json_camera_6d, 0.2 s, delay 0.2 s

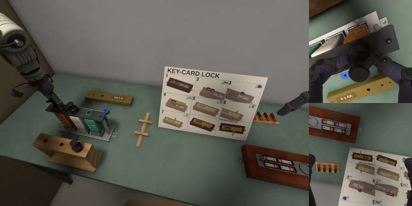R 371 21 325, 0 66 75, -100 -4 3, 126, tips 0 -74 146, 0 74 147. L -407 7 600, 0 66 75, -83 -41 37, 26, tips 0 21 146, 0 -22 146. Base. Head 3 49. Camera 633, 0 -66 -75
{"right": {"position": [0.371, 0.021, 0.325], "rotation": [-0.052, 0.752, -0.657, -0.999, -0.039, 0.034], "gripper": 0.126, "thumb": [0.000, -0.074, 0.146], "index": [0.000, 0.074, 0.147]}, "left": {"position": [-0.407, 0.007, 0.600], "rotation": [-0.550, 0.625, -0.554, -0.835, -0.410, 0.367], "gripper": 0.026, "thumb": [0.000, 0.021, 0.146], "index": [0.000, -0.022, 0.146]}, "base": [0.000, 0.000, 0.000], "head": [0.050, 0.852]}

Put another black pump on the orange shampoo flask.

{"right": {"position": [0.371, 0.021, 0.325], "rotation": [-0.052, 0.752, -0.657, -0.999, -0.040, 0.033], "gripper": 0.126, "thumb": [0.000, -0.074, 0.146], "index": [0.000, 0.074, 0.147]}, "left": {"position": [-0.405, 0.008, 0.601], "rotation": [-1.000, 0.018, -0.024, -0.029, -0.749, 0.662], "gripper": 0.012, "thumb": [0.000, -0.003, 0.136], "index": [0.000, 0.012, 0.129]}, "base": [0.000, 0.000, 0.000], "head": [0.050, 0.852]}
